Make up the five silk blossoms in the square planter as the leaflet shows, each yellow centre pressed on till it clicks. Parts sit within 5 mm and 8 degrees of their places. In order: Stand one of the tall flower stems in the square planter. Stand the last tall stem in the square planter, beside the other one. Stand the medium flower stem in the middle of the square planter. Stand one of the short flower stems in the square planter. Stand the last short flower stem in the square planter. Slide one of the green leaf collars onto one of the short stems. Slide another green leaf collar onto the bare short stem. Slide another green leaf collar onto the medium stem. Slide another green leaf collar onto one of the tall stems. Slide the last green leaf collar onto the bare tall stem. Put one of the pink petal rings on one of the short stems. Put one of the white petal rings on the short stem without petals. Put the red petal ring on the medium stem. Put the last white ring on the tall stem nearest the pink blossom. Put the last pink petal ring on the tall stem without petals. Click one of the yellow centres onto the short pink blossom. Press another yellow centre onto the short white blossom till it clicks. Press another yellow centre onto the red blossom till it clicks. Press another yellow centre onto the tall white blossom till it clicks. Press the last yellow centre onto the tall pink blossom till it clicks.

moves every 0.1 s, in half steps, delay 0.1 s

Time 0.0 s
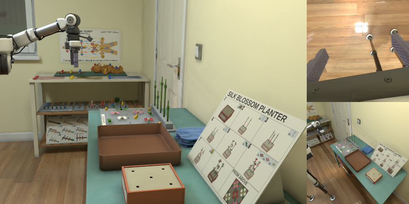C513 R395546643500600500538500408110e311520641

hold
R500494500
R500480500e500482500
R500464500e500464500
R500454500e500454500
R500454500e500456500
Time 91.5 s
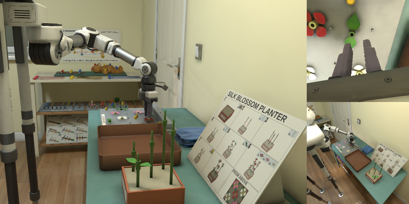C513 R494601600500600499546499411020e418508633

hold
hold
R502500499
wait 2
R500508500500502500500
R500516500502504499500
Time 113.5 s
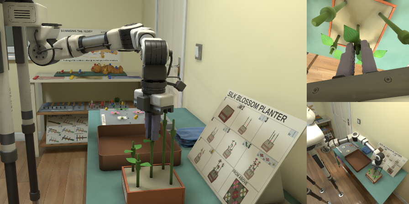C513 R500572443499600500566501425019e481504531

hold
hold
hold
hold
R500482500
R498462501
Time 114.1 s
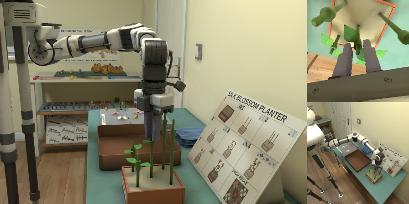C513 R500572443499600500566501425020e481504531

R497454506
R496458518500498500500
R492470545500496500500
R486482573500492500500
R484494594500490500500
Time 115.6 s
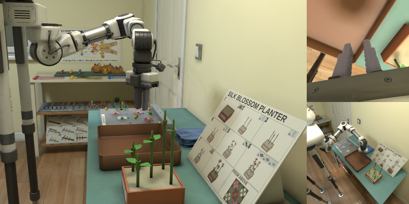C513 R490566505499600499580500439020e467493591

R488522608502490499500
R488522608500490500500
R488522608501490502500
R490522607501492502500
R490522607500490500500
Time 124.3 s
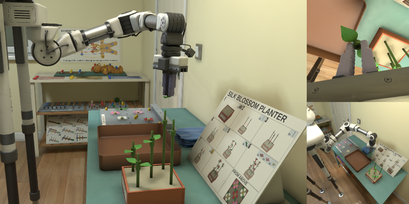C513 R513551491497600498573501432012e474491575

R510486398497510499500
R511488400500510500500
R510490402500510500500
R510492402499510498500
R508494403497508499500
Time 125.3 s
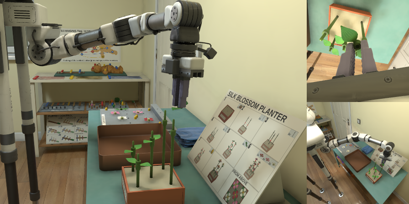C513 R518548439495600498561501420012e477497521

R503506476
R502502490
hold
hold
hold
R491504500499500503500
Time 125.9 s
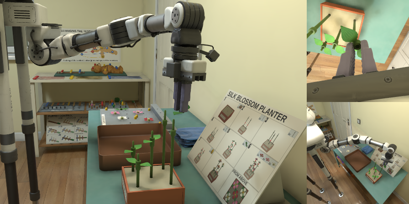C513 R518549434496600497560500420012e474499513

R484510499497500506500
R480514501497502506500
R480514501497502506500
R484510499498500505500
R491508500
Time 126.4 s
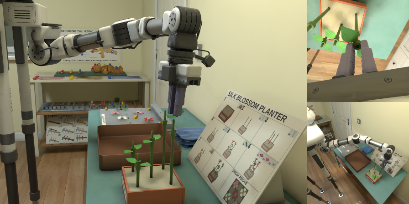C513 R514552434491599495559501420012e476500516

R497508499
R500508500
R500510500
R500510500
R500508500
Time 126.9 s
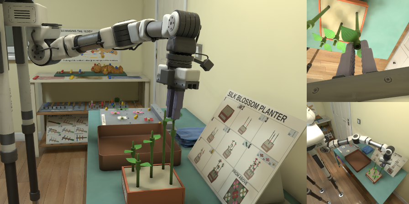C513 R513554434491599495560501420012e476502517

hold
R500500500
hold
R500500500
R500504500
R500510500
R500516500
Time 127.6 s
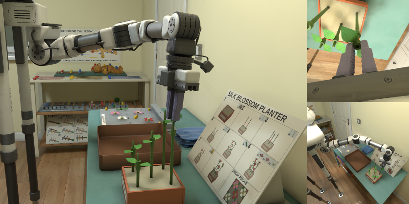C513 R513555434491599495560501420012e477502517

R500520500
R500520500
R500516500498500501515
R500512500498500501508
hold
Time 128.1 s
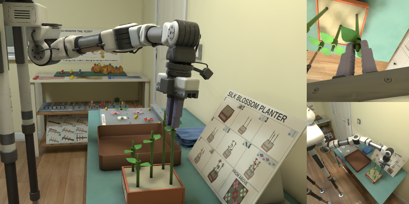C513 R513560434490599495560501420012e477504518

R500502500
hold
hold
hold
hold
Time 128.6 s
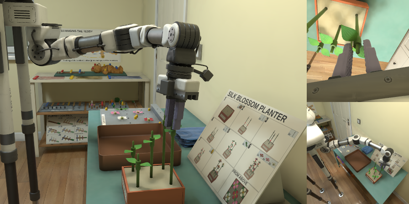C513 R513560434490599494560501420020e478505518

hold
R500482500
R501462502
R497450508
R494450519
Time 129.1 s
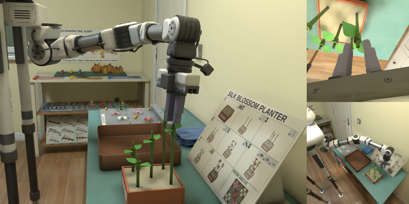C513 R513555434490599494560501420020e477503518

R488462547502500499500e507464553
R482474575
R477488595
R475498603500500500500
R472506607502498499500
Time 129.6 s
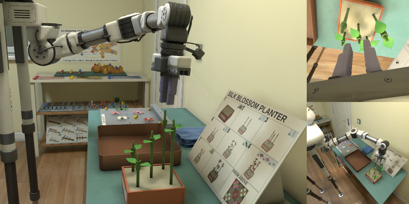C513 R509548452492600495560501420020e479495535

R472510607
R472512607
R472514607
R472518607503500501500
R474518606502500499500
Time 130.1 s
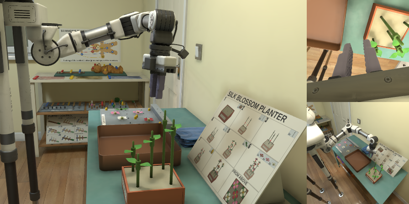C513 R502550481493600495560501420020e477492566

R474518606
R472520607e453498597
R474522606503498501500
R474522606
R473522604502500499500
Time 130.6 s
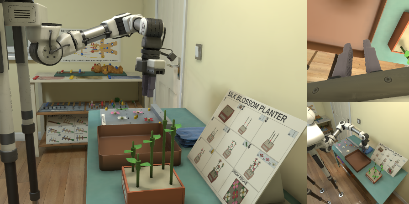C513 R494556509494600496561501421020e466492592

R473522604
R473522604
R475522603
R475524603502498499500
R473526604
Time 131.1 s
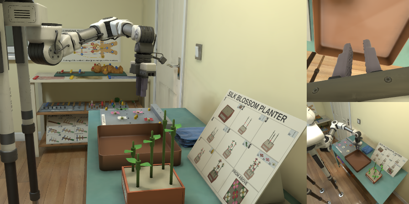C513 R487562537495600496561500421020e447495615

R473526604
R473524604502500499500
R475526603
R475526603
R474526602503498501500
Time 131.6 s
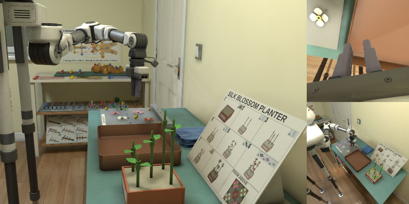C513 R480569566496600497562500421020e422501630

R472528602
R472528602502500499500
R475528603
R475528603502498499500
R475528603502498499500
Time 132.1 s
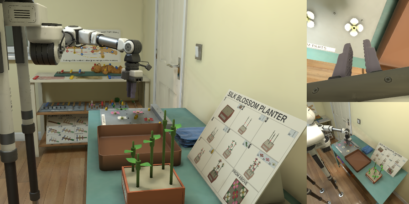C513 R473576594497600498562500422020e398506636

R475528603
R474530602502500499500
R474530602504500498500
R474530602
R474532602502498499500
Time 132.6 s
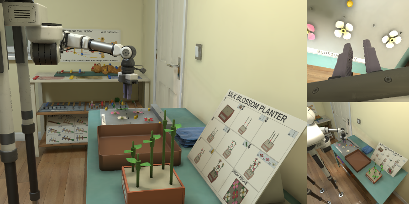C513 R467584621498600499562500422020e381510636

R474532602502498499500
R474532602
R474534602502500499500
R474536602
R475534599504498498500
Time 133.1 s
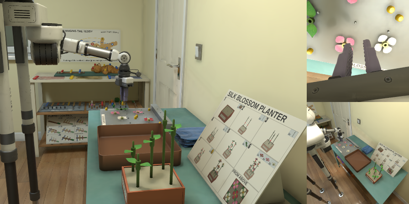C513 R460593649499600499563500422020e373516635

R477534591
R480530583
R485524562
R490518541
R495508521
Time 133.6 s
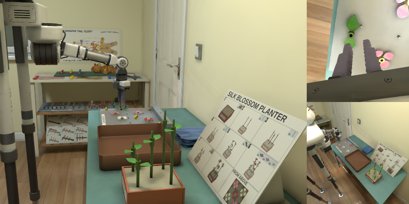C513 R454602670500600500564500423020e374521635

R499502507
R501500502
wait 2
R500508500499502498500
R501516502
R499526503500502500500
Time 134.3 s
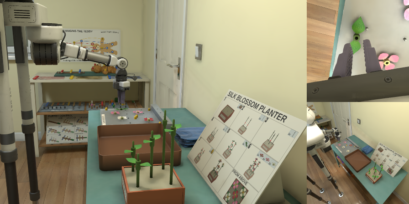C513 R454603672500600500563500423020e374522635

R499532503500504500500
R501532502
R500528500
R500520500
R500512500500500500487
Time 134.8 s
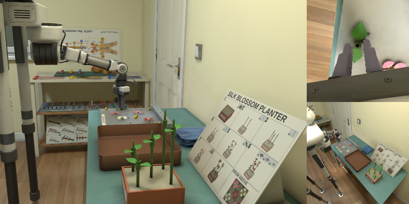C513 R454611673501600500562500421020e375526635

R500506500
hold
hold
hold
hold
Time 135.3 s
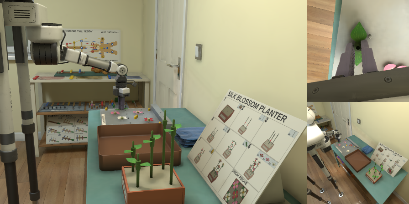C513 R454612673501600500562499421013e376527635

hold
R500490500500500500495
R500478500e496494500
R502460495e490488498
R502450487e487476498
R502454487
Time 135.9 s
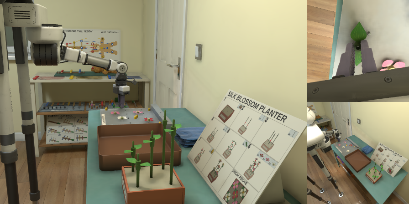C513 R454607672501600500562499421012e375526635

R502468487
R501482493
hold
hold
hold
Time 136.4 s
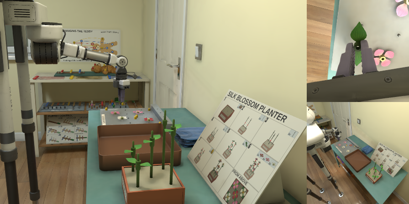C513 R454600670501600500562500421012e373521635

R505490484500502500500
R511478465500506500500
R517468446500508500500
R520462431500510500500
R523462423500512500500
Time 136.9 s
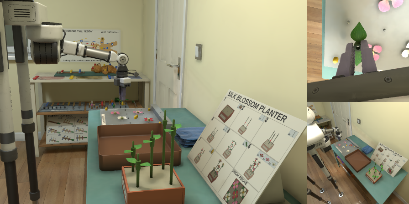C513 R457595661501600500558500419012e372519635

R523462423498512501500
R523466423498510501500
R521468424498510501500
R523468423498512501500
R524470424500512500500
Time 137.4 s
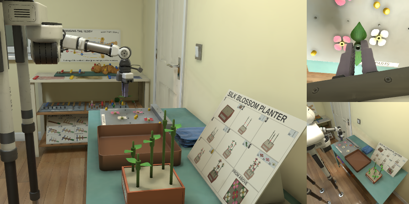C513 R463585640500600500549500413012e373512635

R522472425500510500500
R522472425497510499500
R522474425498510501500
R522474425500510500500
R522474425500510500500
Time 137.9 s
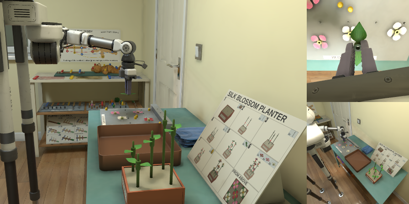C513 R469577620500600500540500409012e380507635

R522476425498510501500e536492504
R522476425498510501500e542494503
R520478426500510500500
R522478425500512500500
R522480425500512500500
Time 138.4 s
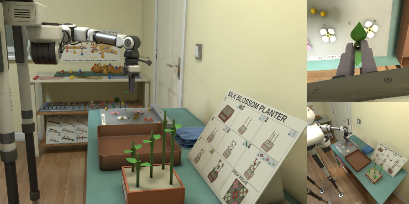C513 R475570600500600500531500405012e391503636

R523480427499510498500
R521480428497510499500
R520480426498510501500
R522480425500510500500
R522482425500510500500
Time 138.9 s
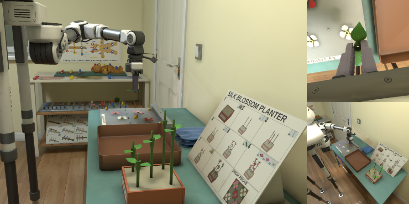C513 R480565579500600500522500402012e406500634

R522482425500510500500
R522482425500510500500
R522482425498510501500
R522484425497510499500
R522484425499510498500
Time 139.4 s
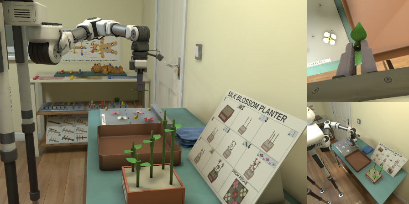C513 R486560559500600500513500401012e425496628

R522484425500510500500
R522484425500510500500
R524486424499510498500
R521486424499510498500
R521486424500510500500
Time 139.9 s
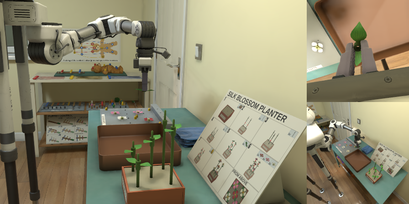C513 R492556539500600500503500400012e443493617

R523486423498510501500
R523488423498510501500
R523488423500510500500
R523490423499510498500
R522490421499510498500
